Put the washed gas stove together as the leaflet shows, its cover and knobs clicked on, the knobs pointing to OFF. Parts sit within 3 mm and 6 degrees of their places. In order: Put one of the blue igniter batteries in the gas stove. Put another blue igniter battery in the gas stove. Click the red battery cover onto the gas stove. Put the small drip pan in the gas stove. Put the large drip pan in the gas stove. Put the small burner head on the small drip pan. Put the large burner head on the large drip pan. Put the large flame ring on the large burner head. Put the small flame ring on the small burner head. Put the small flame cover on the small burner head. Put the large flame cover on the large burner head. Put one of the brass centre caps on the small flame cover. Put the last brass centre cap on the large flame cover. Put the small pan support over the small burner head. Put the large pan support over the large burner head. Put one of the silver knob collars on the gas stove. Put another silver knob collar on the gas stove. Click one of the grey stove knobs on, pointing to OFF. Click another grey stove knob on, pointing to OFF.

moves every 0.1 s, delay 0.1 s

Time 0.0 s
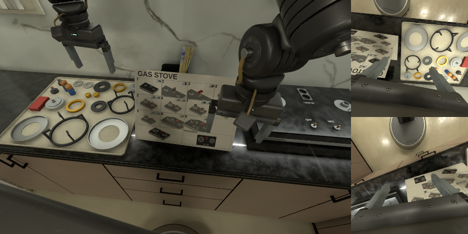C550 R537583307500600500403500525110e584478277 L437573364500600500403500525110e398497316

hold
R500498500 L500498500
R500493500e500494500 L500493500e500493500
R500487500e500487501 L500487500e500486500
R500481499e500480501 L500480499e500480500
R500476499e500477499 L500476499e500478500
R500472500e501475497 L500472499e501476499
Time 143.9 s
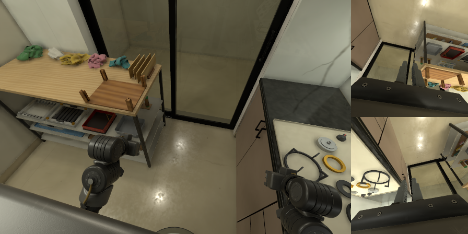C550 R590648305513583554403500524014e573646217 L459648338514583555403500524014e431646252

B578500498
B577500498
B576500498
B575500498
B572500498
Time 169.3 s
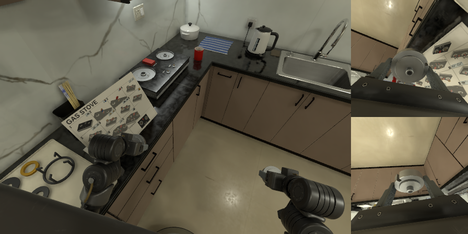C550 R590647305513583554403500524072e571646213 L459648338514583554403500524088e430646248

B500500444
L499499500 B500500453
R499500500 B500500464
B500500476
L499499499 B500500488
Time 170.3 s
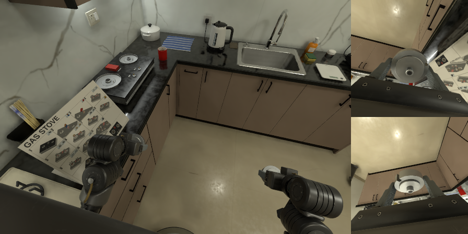C550 R590647306514583554403500524072e571646214 L459647338514583554403500525088e430646249

B527500500
B531500500
B535500500
B540500499
B545500499
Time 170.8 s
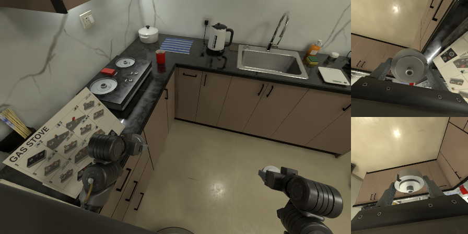C550 R590647306513583554403500524072e571646211 L459647338514583554403500525088e430646246

B549500500
B553500500
B557500500
B560500499
B563500499
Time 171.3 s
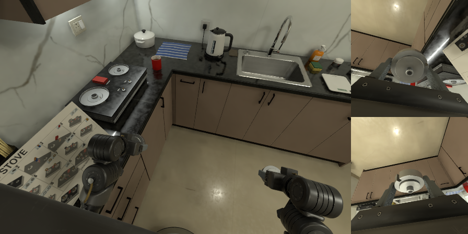C550 R590647306513583554403500524072e571646213 L459647338514583554403500525088e430646249

B566500499
B569500500
B571500500
B574500500
B575500499
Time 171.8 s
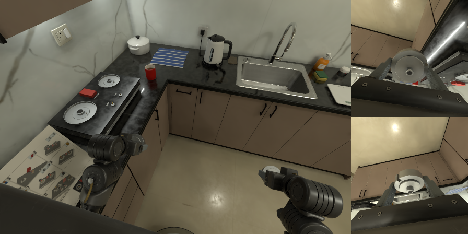C550 R590647305513583554403500524072e571646213 L459647338514583554403500524088e430646248

B577500499
B577500499
B577500499
B578500499
B578500500
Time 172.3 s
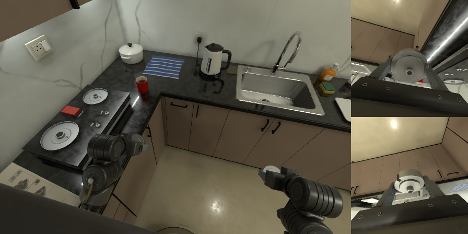C550 R590647305513583554403500524072e571646213 L459647338514583554403500524088e430646248

B578500500
B577500500
B575500499
B574500499
B573500499
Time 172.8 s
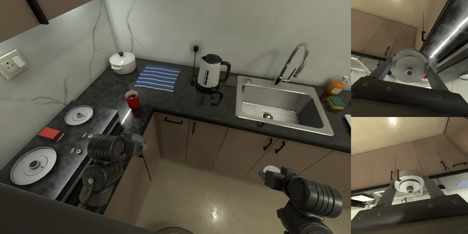C550 R590647305513583554403500524072e571646213 L459648338514583554403500524088e430646248

B570500500
B568500500
B565500499
B561500499
B558500500
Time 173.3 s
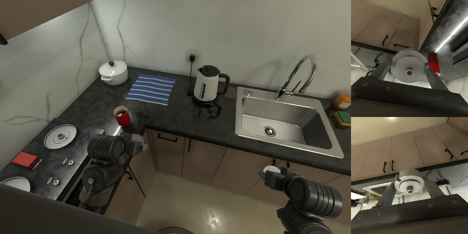C550 R590648305513583554403500524072e571646213 L459648338514583554403500524088e430646248

B554500500
B551500500
B547500499
B543500499
B539500500
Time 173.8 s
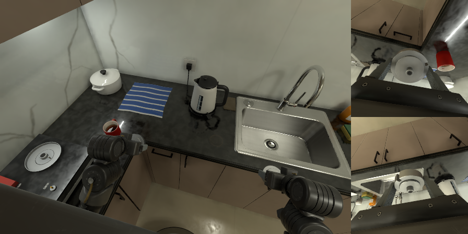C550 R590648305513583554403500524072e571646213 L459648338514583554403500524088e430646248

B533500500
B528500500
B524500500
B519500500
B513500500
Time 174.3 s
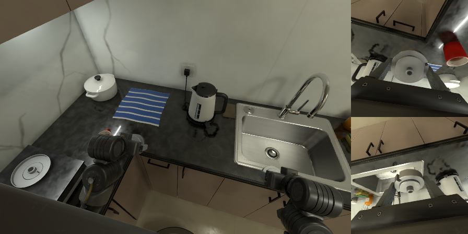C550 R590647305513583554403500524072e571646212 L459648338514583554403500524088e430646247

B508500500
hold
B500500504
B499500511
B500500520
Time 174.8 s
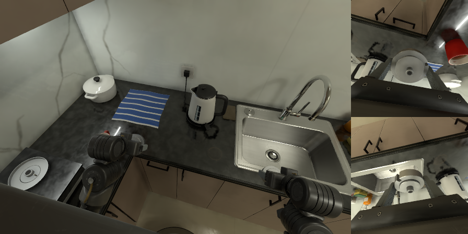C550 R590647305513583554403500524072e571646213 L459647338514583554403500524088e430646249

L499500500 B500500528
R499500501 B500500535
B500500542
B500500548
L499499499 B500500554
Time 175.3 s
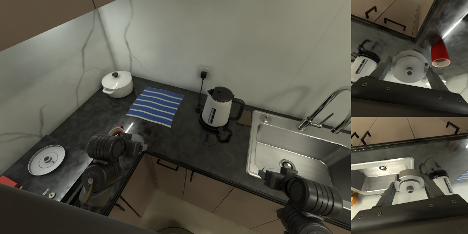C550 R590648305513583554403500524072e571646213 L459648338514583554403500524088e430646248

R500499500 B500500560
B500500566
B500500571
R499499500 L499499499 B500500576
B500500578
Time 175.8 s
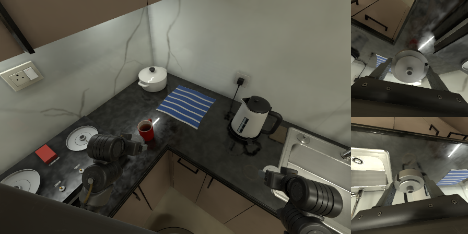C550 R590647306513583554403500524072e571646213 L458648338514583554403500524088e430646248

B500500582
B500500584
B500500586
B500500587
L500499499500499500500 B500500588
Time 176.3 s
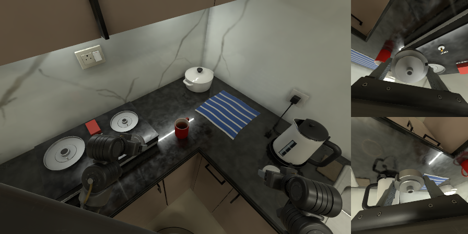C550 R590647306513583554403500524072e571646213 L458648338514583554403500525088e430646248

B500500587
B500500586
B500500584
L500499500 B500500582
B500500579
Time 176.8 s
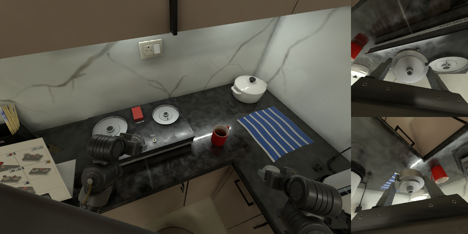C550 R590647306513583554403500524072e571646213 L458648338513583554403500524088e430646248

B500500574
B500500569
B500500564
B500500559
B500500554
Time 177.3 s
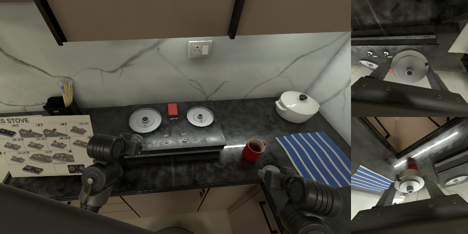C550 R590647306514583554403500524072e571646212 L458648338514583554403500524088e430646249

R500500499 B500500547
B500500540
L501499500 B500500533
R501499499 B500500525
B500500517
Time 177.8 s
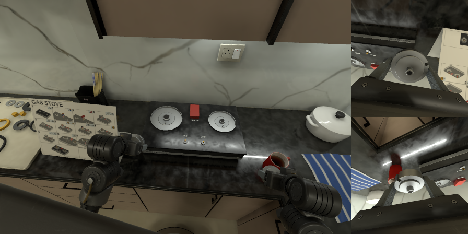C550 R590647306514583554403500524072e571646212 L459647338513583554403500524088e430646249

R501499499 L501500500501501500500 B500500509
hold
L501499499500500500500
hold
hold
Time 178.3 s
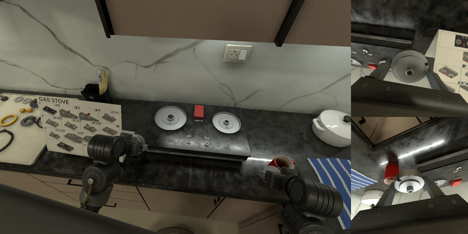C550 R590647305513583554403500524072e571646213 L459647338514583554403500524088e430646248

R500500500
hold
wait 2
R497502514499502500500 L507502511497494499500
R493504531499504501500 L514505523493487498500
R490506547498506501500 L520507535490482497500
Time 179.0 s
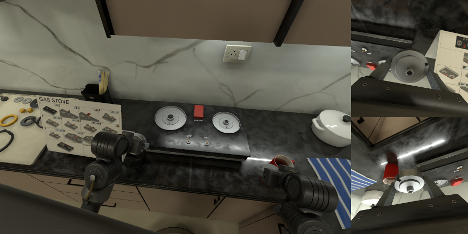C550 R590648310515583553404500526072e572646216 L461648341511584553402502518088e430646252

R487508556497507502500 L523509541488479496500
R486508559497508502500 L525509542488477495500
R485507560498508502500 L526508539488477495500
R484506559498508502500 L525506537489478495500
R484506560497508502500 L525506538489477495500
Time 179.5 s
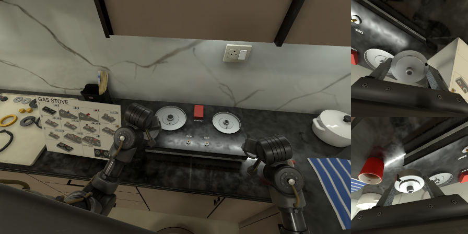C550 R583652337520586547408500539072e585642241 L473653361500593536403508479088e437642280

R484507561497508502500 L525508540488477496500
R484508562498508502500 L526508540488477496500
R484508560498508502500 L527507540488478495500
R485506556498508502500 L526507538489478495500
R486504549498507501500 L524505535490480496500
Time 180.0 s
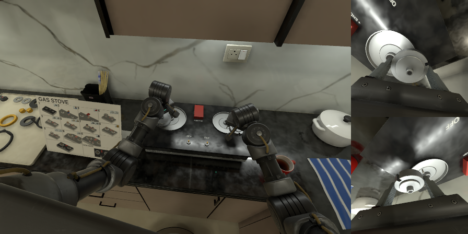C550 R575657368524589538415500553072e583629271 L486658381497599513420506440088e454628304

R488504542499506501500 L521505531492482497500
R491506530499504501500 L516507522494486497500
R493508519499502501500 L511509513496491498500
R496505508 L505506505498496499500
R498501502
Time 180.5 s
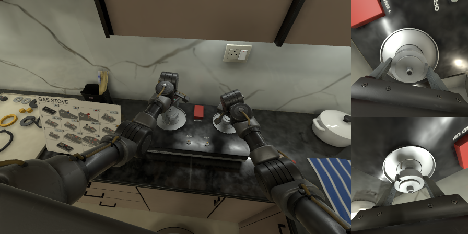C550 R571661385525591533420500560072e574614290 L494662393499600500438499421088e467610320

R499499499501500500500
hold
hold
hold
R499499500 L499499500
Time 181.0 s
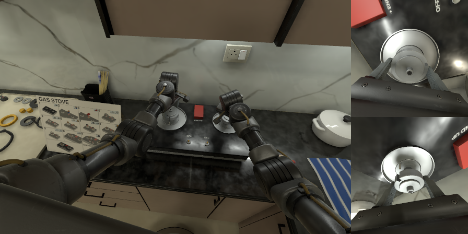C550 R571661386525590534420500560072e573613291 L495662394500600500439500421088e468608321

R499499501
hold
hold
hold
R501503499 L500503500
R501507498 L499506499500499499500
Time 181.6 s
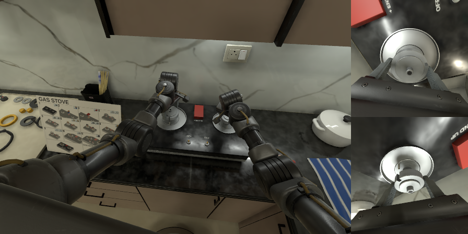C550 R571661386525590534420500560072e573613291 L494662394500600500438500421088e468608321

R500508498 L499507499
R500506499 L499506499
R500504500 L500505500
R500504499 L500504500
R500504499 L500503500
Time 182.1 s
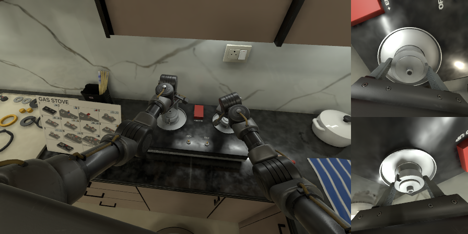C550 R571665386525590534420500560072e573613291 L494666394501600500439500421088e468609321

R500505499 L500504499
R499506500 L500506499
R499508500 L500508499
R500507500 L500507500
R500505500 L500505500
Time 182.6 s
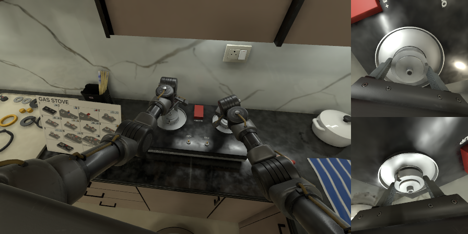C550 R571669386525591534420500560072e572613291 L494670394501600500439500421088e469609321

hold
R500500499
hold
hold
R500501499500500500512 L500500500500500500512
hold
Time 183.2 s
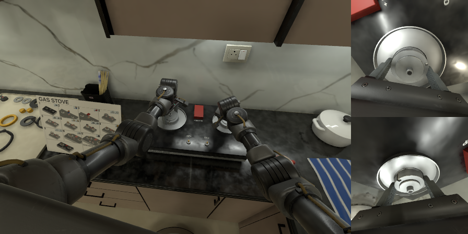C550 R571669386525590534420500560072e572613291 L494671394500600500439500421088e469608321

hold
hold
hold
R500499500
hold
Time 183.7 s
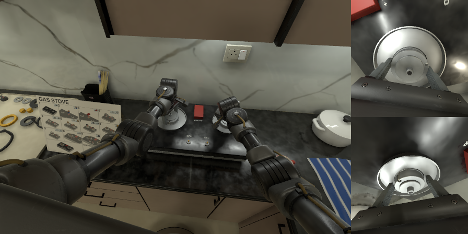C550 R571670386525590534420500560084e572613291 L494671394500600499439500421093e469608321

hold
R500493500 L500494500
R500482500 L500484500
R501469497 L499471499502502501500
R503457492501498500500 L497460496504507502500
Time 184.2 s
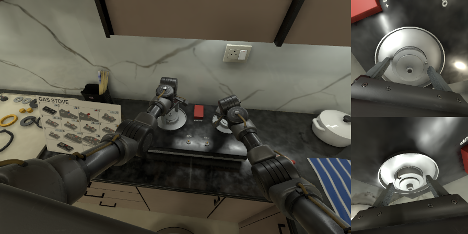C550 R571665386525590534420500560084e573614290 L494666394500600500439500421100e468609320

R506460477501496499500 L491461487507513502500
R511474457502494498500 L482472473510519503500
R514490442502493498500 L475486461511522504500
R515495436503493498500 L473493457512523505500
R515497436503492498500 L472496457513523505500
